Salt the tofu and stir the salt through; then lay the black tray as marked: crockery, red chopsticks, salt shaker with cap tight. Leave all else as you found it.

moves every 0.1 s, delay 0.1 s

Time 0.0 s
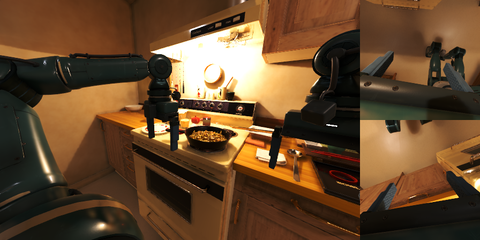C514 R562542302500600499431501573110e586500232 L484541340500600500569500427110e417497308 E547514

hold
E492503
E470509
E438518
E405528
E378536
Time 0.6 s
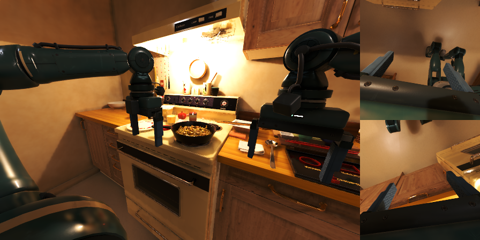C516 R549541311500600499421501561110e584499245 L467540337500600500579500439110e406496295 E538517

E360542
E354543
E360541
E377536
E405528
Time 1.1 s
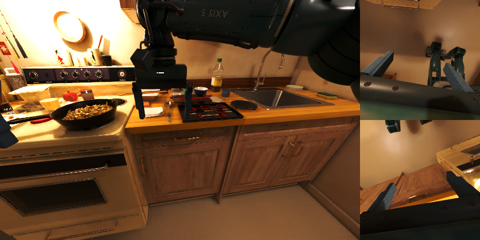C529 R481537324501600500400501492110e551494299 L403535289500600500600500508110e386491216 E496529

E440518
hold
hold
hold
hold
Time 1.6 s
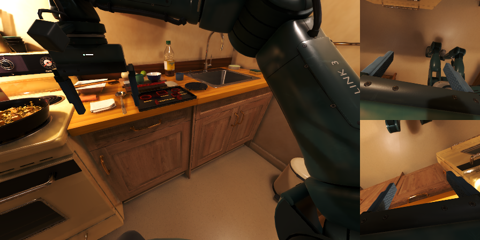C533 R456535317501600500406501466110e531493311 L390533261500600500594500534110e394490187 E480534

hold
hold
hold
R500497500 L500497500
R500492500e500492500 L500492500e500492500
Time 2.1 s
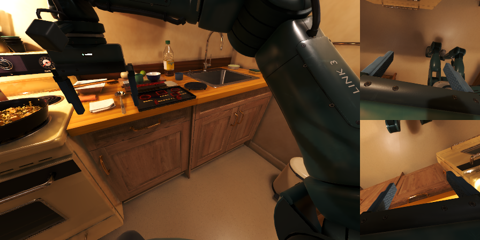C533 R456535317501600500406501466110e530493311 L390533261500600500594500535110e394490187 E480534

R500485500e500484500 L500485500e500484500
R500480500e500479500 L500480500e500480500
R500475500e499479499 L500476500e501478500
R500475500e499479499 L500475500e501478501
R500478500e500479500 L500478500e500479500
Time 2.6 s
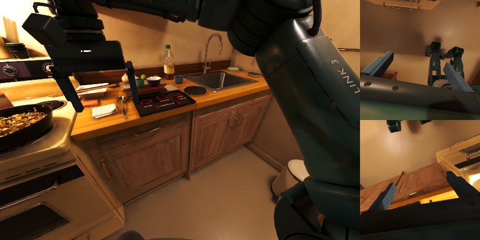C533 R456534317501600500406500466110e530494311 L390532261500600500594500535110e394491187 E480534

R500479500e500479500 L500479500e500479500
R500479500e500479500 L500479500e500479500
R500479500e500479500 L500479500e500479500
R500480500e500479500 L500479500e500479500
R500480500e500479500 L500480500e500480500
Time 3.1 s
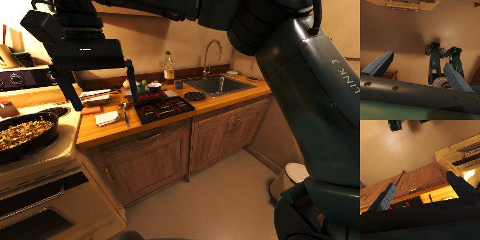C533 R456533317501600500406501466110e530493311 L390532261500600500594500535110e394490187 E480534

R500480500e500480500 L500480500e500480500
R500479500e500479500 L500480500e500480500
R500480500e500479500 L500480500e500479500
R500480500e501479500 L500480500e500479500
R500483500e501480501 L500482500e499480500
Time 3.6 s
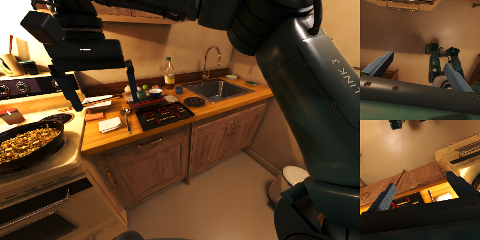C533 R456533317501600500406501466110e530492310 L390532261500600500594500535110e394489187 E480534

R500489500e501484502 L500489500e498484499
R500496500 L500496500
hold
hold
hold
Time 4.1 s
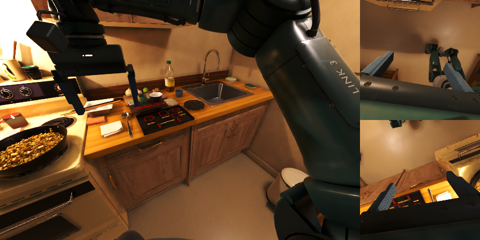C533 R456536317501600500406501466110e530493311 L390534261501600500594500535110e394490186 E480534

hold
hold
B500501500
B501503500
B501506501
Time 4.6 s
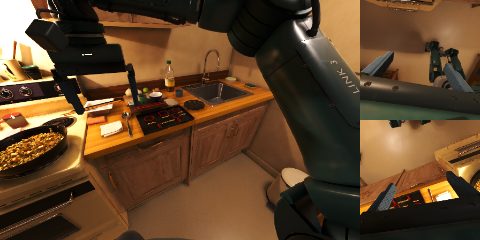C533 R456535317501600500406501466110e530493311 L390533261500600500594500535110e394490186 E480534

B502508501
B502510502
B503512502
B503515502
B503517502
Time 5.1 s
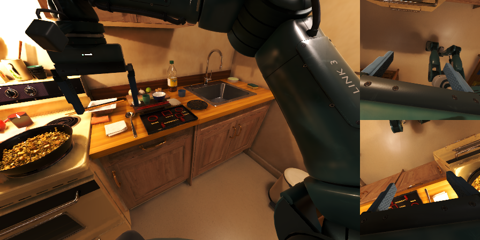C533 R456535317501600500406501466110e530493311 L390533261500600500594500535110e394490186 E480534

B504519502
B504521503
B505523503
B505524504
B505526504
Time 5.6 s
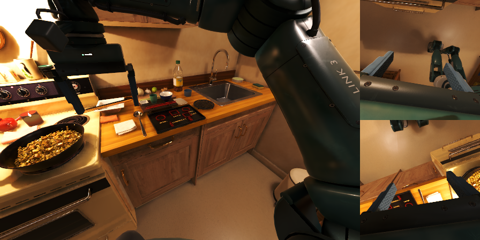C533 R456535317501600500406501466110e532493311 L390533261500600500594500535110e395490187 E480534

B505528504
B506530504
B507531504
B507533504
B507534505
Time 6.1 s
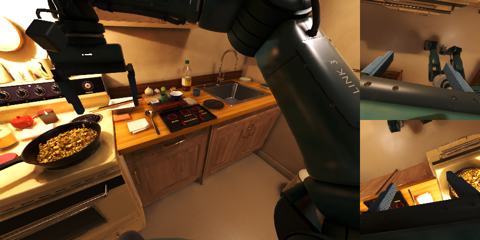C533 R456535317501600500406501466110e530493311 L390533261500600500594500535110e394490187 E480534

B507536505
B507536505
B508537505
B508538505
B508539506
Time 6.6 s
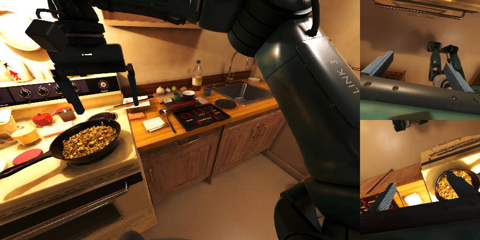C533 R456535317501600500406501466110e530493311 L390533261500600500594500535110e394490187 E480534

B508539506
B508540505
B508541505
B508541506
B508541506
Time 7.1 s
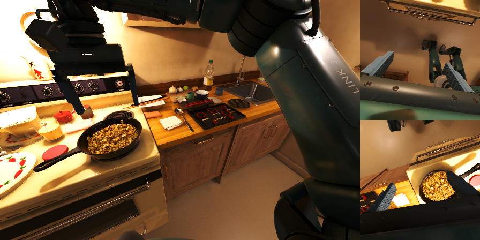C533 R456535317501600500406501466110e530493311 L390533261500600500594500535110e394490186 E480534

B508541506
B508540505
B509540505
B508540506
B508539506
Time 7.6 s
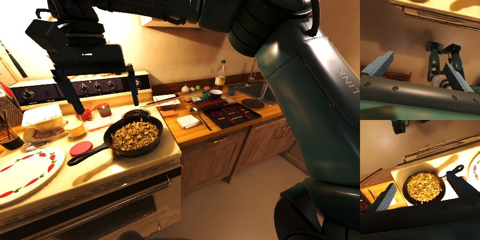C533 R456535317501600500406501466110e533493311 L390533261500600500594500535110e396490187 E480534

B508538505
B508537505
B507536505
B507535505
B507534505
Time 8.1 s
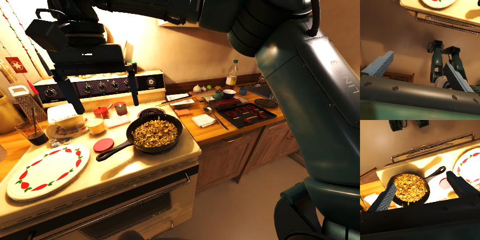C533 R456535317501600500406501466110e532493311 L390533261500600500594500535110e396490187 E480534

B507533505
B506532504
B506531504
B506528504
B506526504
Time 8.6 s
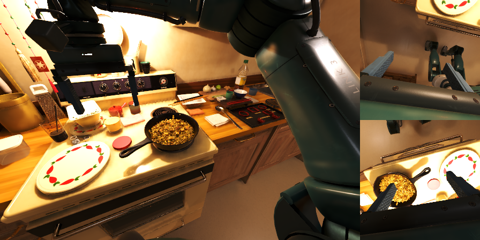C533 R456535317501600500406501466110e530493311 L390533261500600500594500535110e394490187 E480534

B505525503
B504523503
B504521503
B504519503
B504518502
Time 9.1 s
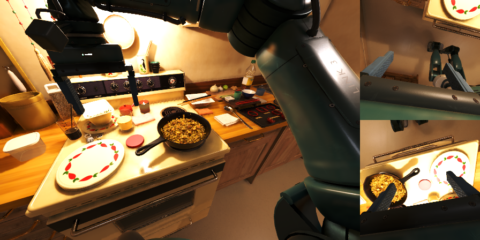C533 R456535317501600500406501466110e532493311 L390533261500600500594500535110e395490187 E480534

B503515502
L500500500 B503513502
B502511502
B502508501
B501505501
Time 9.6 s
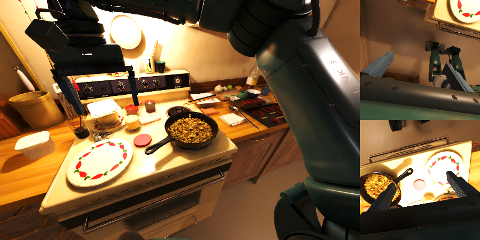C533 R456535317501600500406501466110e531493311 L390533261500600500594500535110e394490187 E480534

B501503500
hold
hold
hold
hold
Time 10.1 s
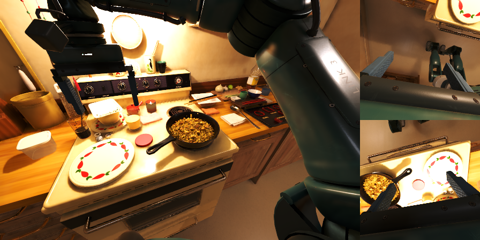C533 R456535317501600500406501466110e530493311 L390533261500600500594500535110e394490187 E480534

hold
L497500499501499499500
L494501498502498499500
L489502497504496498500
L486504496505494497500e490518489
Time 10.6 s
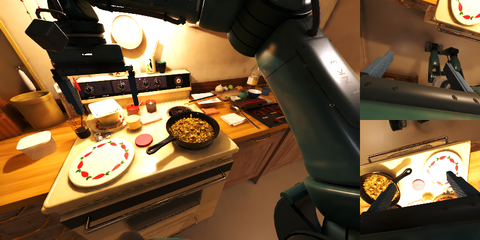C533 R456535317501600500406501466110e530493311 L389534261501600501593498536110e393491185 E480534

L482506496506493496500e486523488
L479509496507493495500e485528488
L478512498508492494500e484532488
L479516500508492493500e482537491
L479519504508492492500e480541496
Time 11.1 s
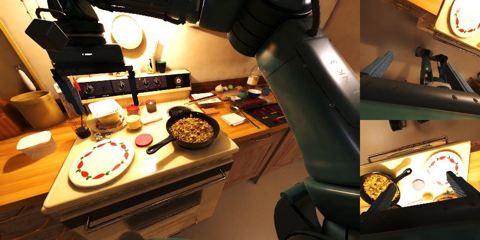C533 R456535317501600500406501466110e530493311 L378538259510598516586483548110e386504179 E480534

L481523509507493491500e479544502
L485526516507494491500e479546508
L490527523506496492500e479545517
L495526531505498493500e479544526
L501525538503500494500e481540534
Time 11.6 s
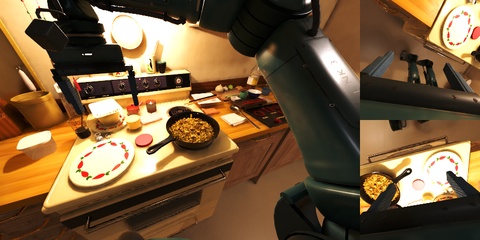C533 R456535317501600500406501466110e530493311 L370552267523592530577463553110e375528182 E480534

L508521544502502495500e484534541
Re500498500 L515518548502503497500e487526547
L520512551501505501500e490517550
L524505552500506504500e493507553
L527501550500506506500e497499553
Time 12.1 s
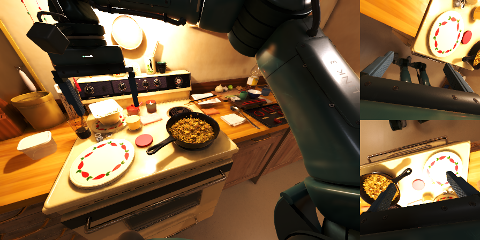C533 R456536317501600500406501466110e531493311 L378562292530590531578458547110e367546205 E480534

L528497547500506509500e501493551
L529493543500505512500e504488550
Re500498500 L528490539501504513500e508483545
L526488535501504513500e510479539
L524486530501504513500e512477535
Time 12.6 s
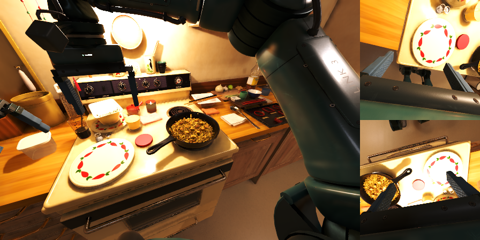C533 R456535317501600500406501466110e530492311 L393558316514595528589475539110e368540233 E480534

L521486525502503513500e512478528
L517486520502502513500e512479523
L514487516502501511500e511481518
L511489513502501509500e510484514
L508492509502500507500e507489509
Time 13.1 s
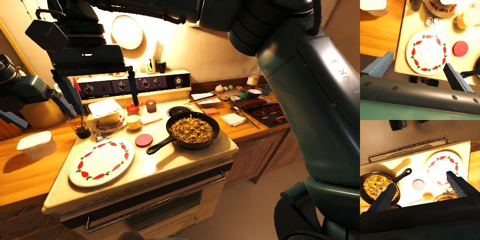C533 R456535317501600500406501466110e530492311 L402551328493595531594495534110e374529248 E480534

L505495505501500504500e504493504
L502498502
hold
hold
L500502502501500500482
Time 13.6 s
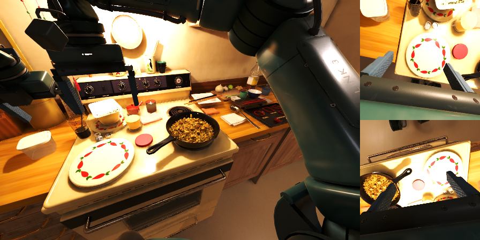C533 R456535317501600500406501466110e530492311 L404549330489594532594500534110e377525251 E480534

L496514514
L492527527500500500464
L490534534
L490534535500500500464
L490534534
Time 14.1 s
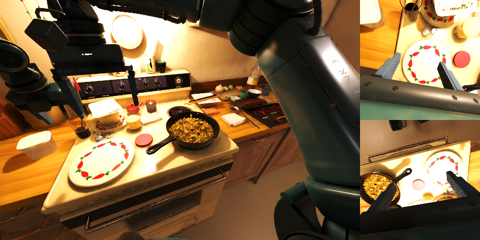C533 R456535317501600500406501466110e530492310 L401560342489594532594500534077e379529256 E480534

L490534534501500501478
L491531530
L492527527501500500494
L492526525e513508516
L492524522
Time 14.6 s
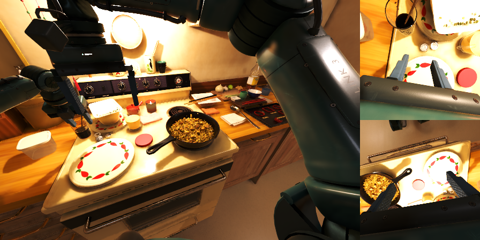C533 R456535317501600500406501466110e530492311 L396577358488594532594500534049e385536267 E480534

L495515513
hold
hold
L500499500
L500502501
